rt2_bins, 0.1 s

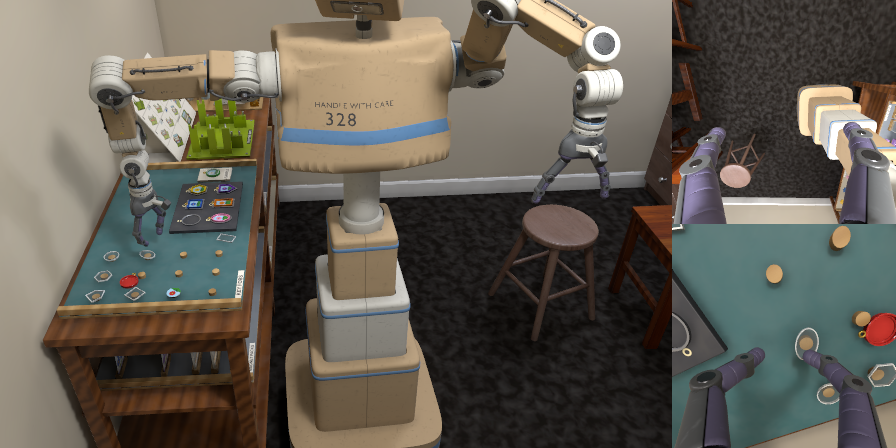R -51 -588 66, 0 0 -100, 86 -52 0, 41, tips 0 -29 146, 0 29 147. L 359 387 385, 0 0 -100, 0 -100 0, 126, tips 0 75 146, 0 -74 147. Base. Camera 1364 -204 1070, -81 8 -58, 11 99 -1

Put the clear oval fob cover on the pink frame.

0 133 125 124 128 128 127 171 128 128 128 128 128 128 128 128 128 128 128 128 0 128 128 128 128 128 128 128 128 128
